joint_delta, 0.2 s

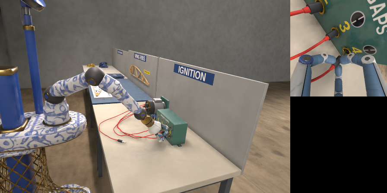R joints 49 58 32 90 -50 -1 71, 693 -229 51, 70 2 -72, 36 -87 33, 13, tips 0 -16 132, 10 5 132, -14 8 132. Torso joints 584. Base. Camera 198 -1091 625, 35 89 -30, 93 -35 7

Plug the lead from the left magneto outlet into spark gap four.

R452490417515482389557487t500507495i500500500m506492494
